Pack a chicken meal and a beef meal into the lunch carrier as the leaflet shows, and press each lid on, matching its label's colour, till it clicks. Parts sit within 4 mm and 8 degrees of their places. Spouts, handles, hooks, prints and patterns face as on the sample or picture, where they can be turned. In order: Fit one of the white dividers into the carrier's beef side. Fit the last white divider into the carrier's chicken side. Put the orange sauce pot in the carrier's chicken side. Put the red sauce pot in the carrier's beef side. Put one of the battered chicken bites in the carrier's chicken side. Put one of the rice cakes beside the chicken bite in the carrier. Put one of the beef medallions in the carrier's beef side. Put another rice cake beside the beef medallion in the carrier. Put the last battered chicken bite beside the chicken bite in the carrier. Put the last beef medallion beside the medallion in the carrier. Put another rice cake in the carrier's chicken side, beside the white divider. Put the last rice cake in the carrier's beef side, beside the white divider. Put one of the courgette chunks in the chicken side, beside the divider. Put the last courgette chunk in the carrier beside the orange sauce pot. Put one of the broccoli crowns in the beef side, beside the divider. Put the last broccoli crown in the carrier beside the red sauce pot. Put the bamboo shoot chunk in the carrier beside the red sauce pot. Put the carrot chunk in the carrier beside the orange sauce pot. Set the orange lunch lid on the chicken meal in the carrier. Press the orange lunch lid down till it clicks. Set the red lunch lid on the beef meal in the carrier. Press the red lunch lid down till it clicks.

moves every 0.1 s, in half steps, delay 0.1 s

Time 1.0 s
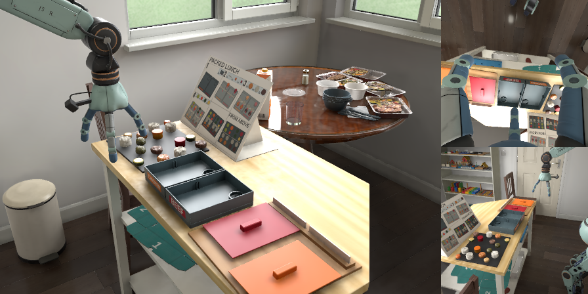C526 R436612487499600499480500598142t500418647i571541647m429541647e368511448

hold
R500506500
R498522499e500522500
R496538500e498542499
R494548498e498552499
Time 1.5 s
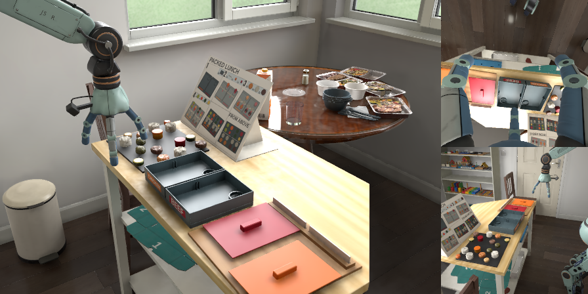C526 R436617487499600499480501598142t500418647i571541647m429541647e369513448

R498544499500500500500e500548500
R504544500e502546501
R506540502e498544499
R502538501e497542498
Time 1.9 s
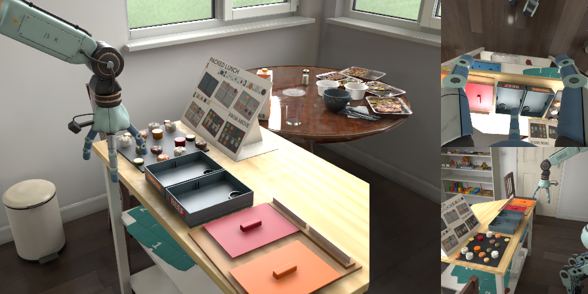C526 R435627487499600499480501598142t500418647i571541647m429541647e369524448

R500534500501500498500e497540498
R502526501e493538496
Re495522497
hold
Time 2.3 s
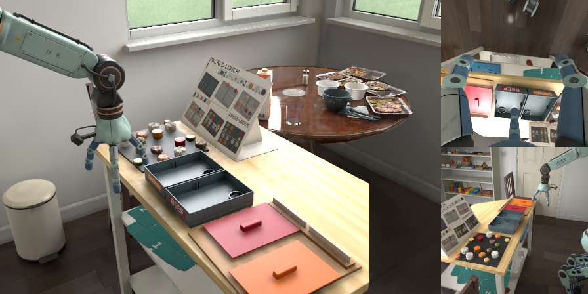C526 R436633487499600500480500598142t500418647i571541647m429541647e368533447

hold
hold
hold
hold
B504503500
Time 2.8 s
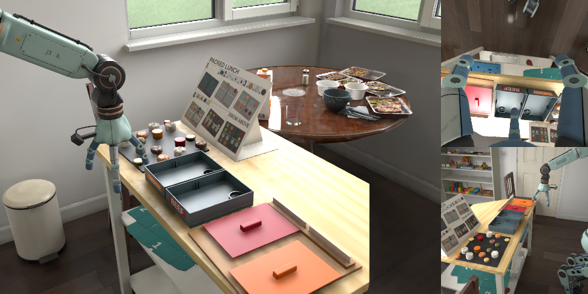C526 R436633487499600500480500598142t500418647i571541647m429541647e368533447

B512509500
B522515500
B530520500
B536525500
